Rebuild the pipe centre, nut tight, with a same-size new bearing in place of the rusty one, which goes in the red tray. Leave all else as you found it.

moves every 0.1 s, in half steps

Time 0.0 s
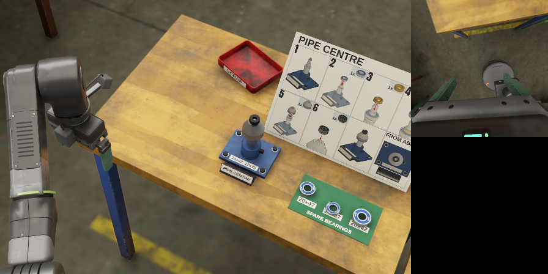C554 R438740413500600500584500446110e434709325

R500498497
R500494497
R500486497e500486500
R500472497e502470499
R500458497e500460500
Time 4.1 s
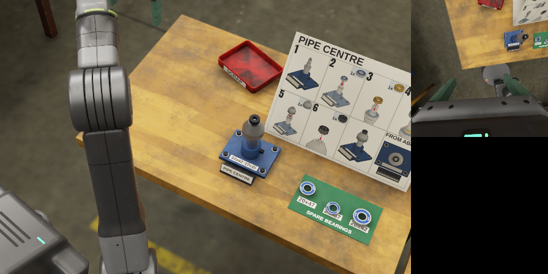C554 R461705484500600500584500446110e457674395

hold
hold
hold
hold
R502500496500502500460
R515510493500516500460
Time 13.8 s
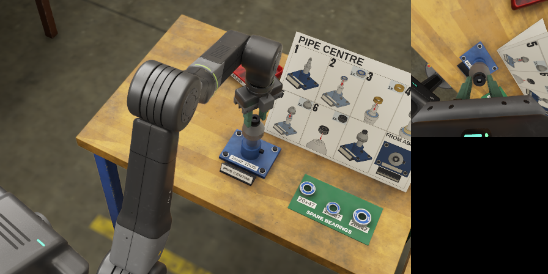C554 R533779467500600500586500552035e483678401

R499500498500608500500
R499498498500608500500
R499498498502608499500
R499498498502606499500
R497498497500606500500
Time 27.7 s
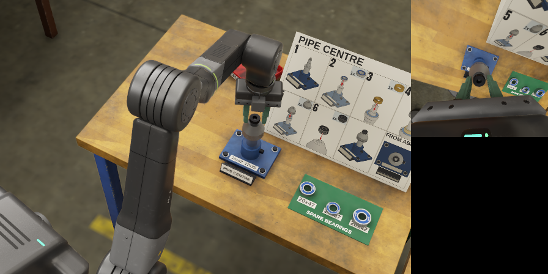C554 R533778467500600500599500483035e483678401

R497498497502606499500
R497498497500608500500
R499500498500608500500
R500500500500608500500
R499498498500608500500
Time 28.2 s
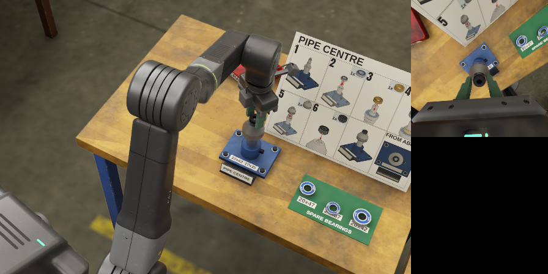C554 R533778467500600500537500407035e483678401

R500498497500608500500
R500498497500606500500
R499498498502606499500
R499498498502608499500
R497498497500608500500
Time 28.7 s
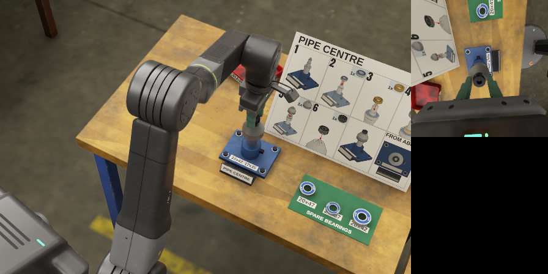C554 R533778467500600500450500414035e483678401

R499498498500608500500
R499498498502600499500
R499498498502562499500
R499498498500522500500
R499500498
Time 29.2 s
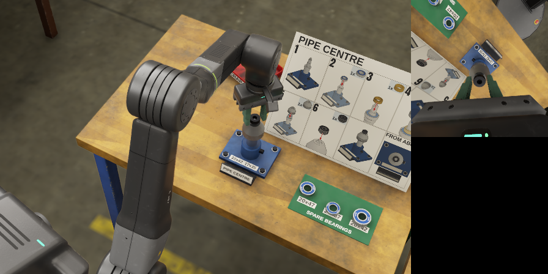C554 R533778467500600499406500465035e483678401

R499500498500500500465
hold
hold
hold
hold
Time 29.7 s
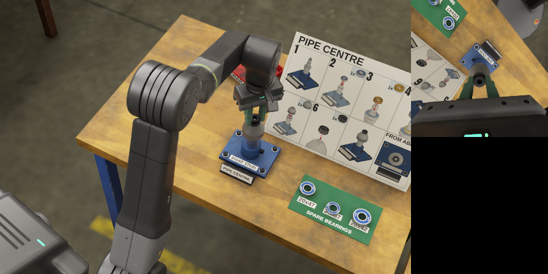C554 R533778467500600499406500465026e483678401

hold
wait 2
R500498497500454500500
R500498497500408500500
R500498497500394500500
R497498497500394500500
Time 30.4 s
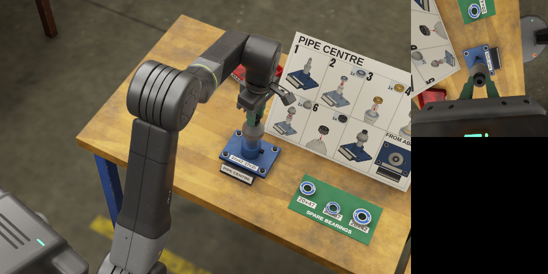C554 R533778467500600500445500416026e483678401

R497498497500392500500
R497498497500392500500
R499498496498392501500
R499498496498392501500
R499498496500394500500
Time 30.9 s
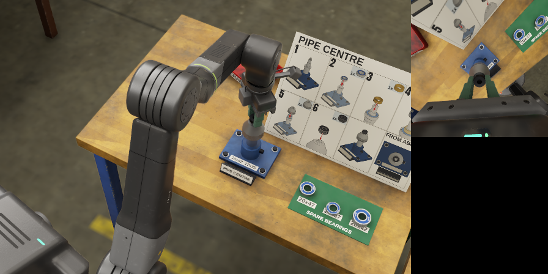C554 R533778467500600500542500409026e483678401

R499498496498394501500
R499498496498392501500
R499498496500392500500
R499498496499392498500
R499498496497392500500
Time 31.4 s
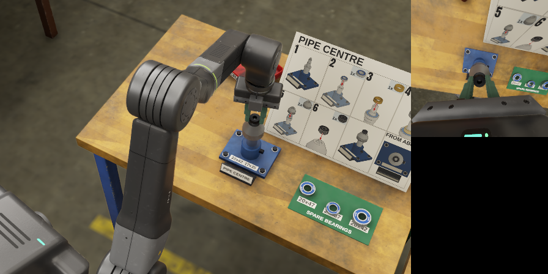C554 R533778467500600500599500488026e483678401

R499498496498392501500
R499498496499392498500
R501498494499392498500
R501498494499394498500
R501498494499394498500
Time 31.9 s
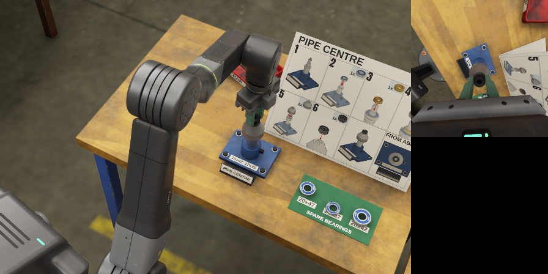C554 R533778467500600500563500578026e483678401

R501498494499392498500
R501498494499392498500
R501498494499392498500
R502498496500392500500
R500498497500392500500
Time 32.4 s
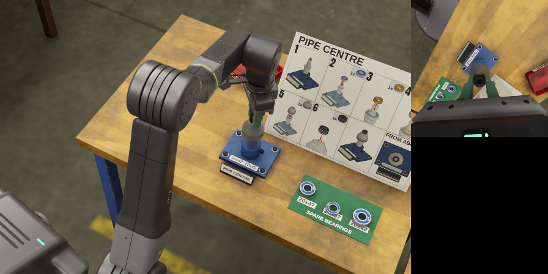C554 R533778467500600500467500594026e483678401

R500498497499392498500
R500498497500400500510
R500498497500438500509
hold
hold
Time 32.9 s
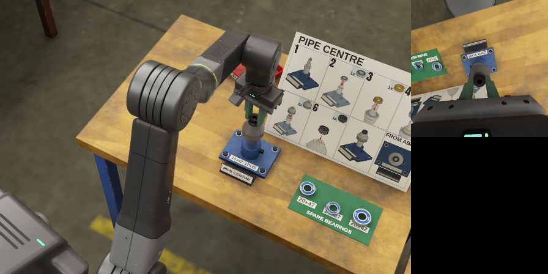C554 R533778467500600500420500561034e483678401

hold
hold
R499498498500506500500
R499498498502544499500
R499500498502586499500
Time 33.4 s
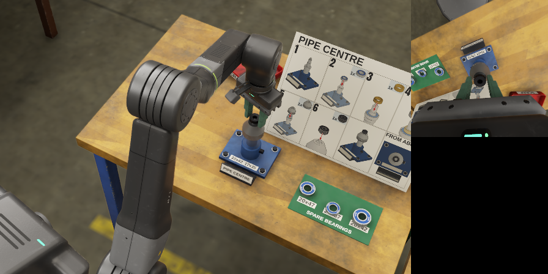C554 R533778467500600500430500571035e483678401

R499498498500604500500
R499498498500606500500
R499498498500608500500
R497498497500608500500
R500500497500608500500
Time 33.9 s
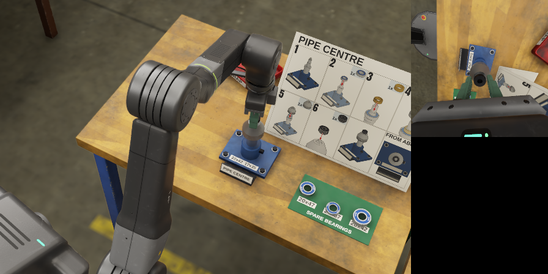C554 R533778467500600500532500595035e483678401

R500500497500608500500
R499498498500606500500
R499498498500606500500
R499498498500608500500
R499498498500608500500
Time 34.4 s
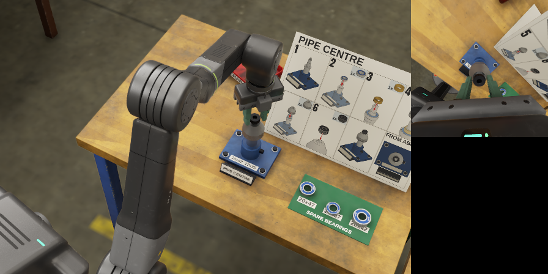C554 R533778467500600500597500523035e483678401

R499498498500608500500
R499498498500608500500
R497498497500606500500
R497500497500606500500
R499498498500608500500
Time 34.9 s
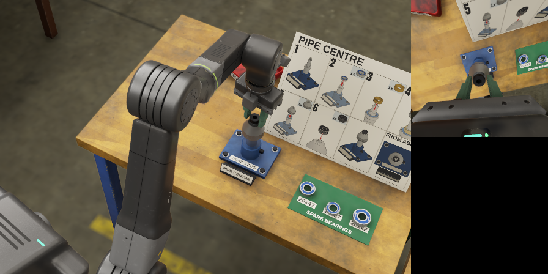C554 R533778467500600500571500430035e483678401

R499498498500608500500
R499498498500608500500
R499498498500608500500
R500498497500606500500
R500500497500606500500
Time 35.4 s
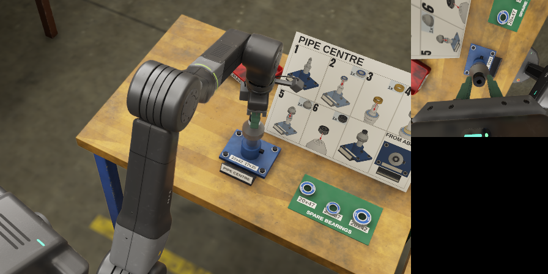C554 R533778467500600500478500402035e483678401

R499500498500608497500
R499498498500608497500
R497498497500608500500
R499498498501600502500
R499498498500562500500
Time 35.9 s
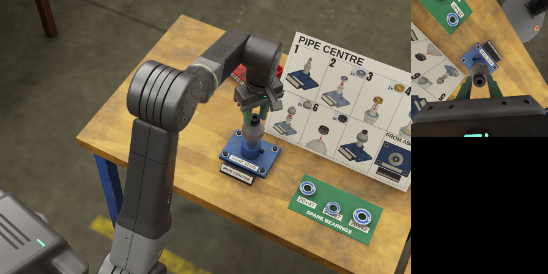C554 R533778467500600500408500461035e483678401

R499498498500522500500
hold
R500498497502500499465
hold
hold
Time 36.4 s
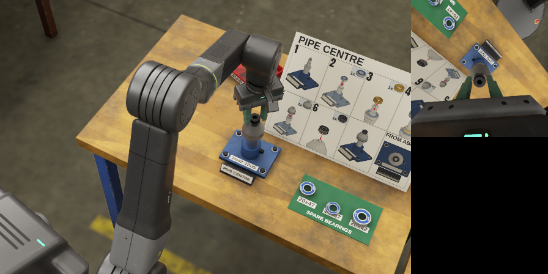C554 R533778467500600500406500465035e483678401

R499500498
hold
hold
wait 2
R499500498500454500500
R499500498500410500500
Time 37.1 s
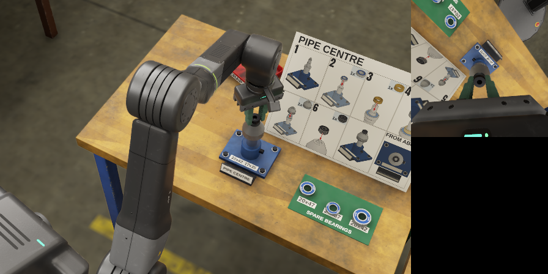C554 R533778467500600500412500453026e483678401

R499500498500394500500
R499500498500392500500
R497500497500392500500
R497500497500392500500
R497500497500392500500
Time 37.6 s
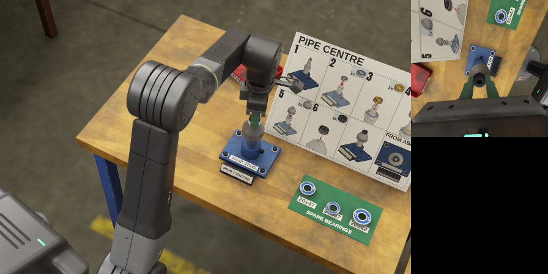C554 R533778467500600500493500400026e483678401

R496500495499394498500
R496500495499394498500
R496500495500392500500
R498500494499392498500
R498500494499392498500
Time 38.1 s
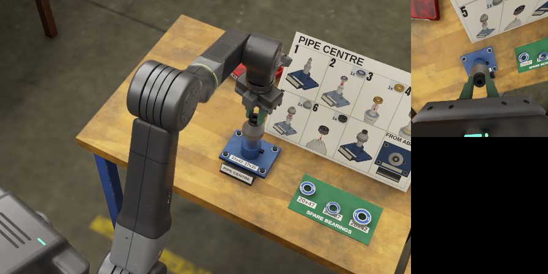C554 R533778468500600500581500441026e483678401

R498500494499392498500
R498500494499392498500
R499500493499392498500
R499500493499392498500
R499500493499394498500
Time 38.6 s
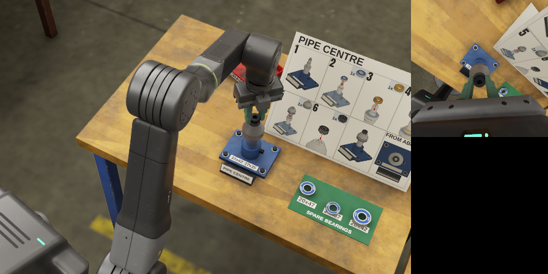C554 R533778468500600500592500538026e483678401

R501500494499394498500
R501500494499392498500
R501500494499392498500
R502498493500392500500
R503498495500392500500
